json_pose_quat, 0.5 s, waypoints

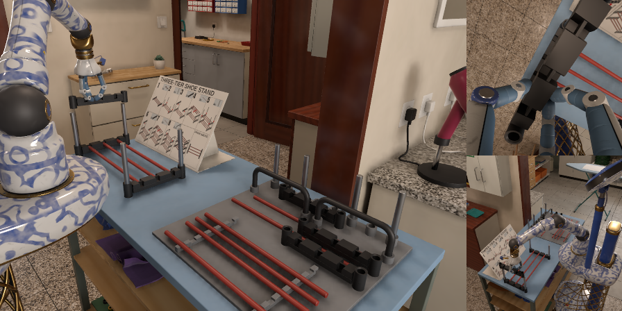R 392 481 1020, 6 5 -100, 0 -100 -5, 21, tips 0 -26 147, 8 12 142, -9 12 142. Base. Camera -102 -852 1366, 62 68 -40, 74 -67 2
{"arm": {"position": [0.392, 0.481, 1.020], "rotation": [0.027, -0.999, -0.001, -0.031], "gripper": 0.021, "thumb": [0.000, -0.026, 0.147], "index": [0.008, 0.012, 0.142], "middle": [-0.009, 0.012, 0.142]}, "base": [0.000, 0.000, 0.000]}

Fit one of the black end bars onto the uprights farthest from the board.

{"arm": {"position": [0.382, 0.478, 1.020], "rotation": [0.035, -0.998, -0.005, -0.055], "gripper": 0.006, "thumb": [0.000, -0.008, 0.139], "index": [0.003, 0.002, 0.137], "middle": [-0.003, 0.001, 0.137]}}
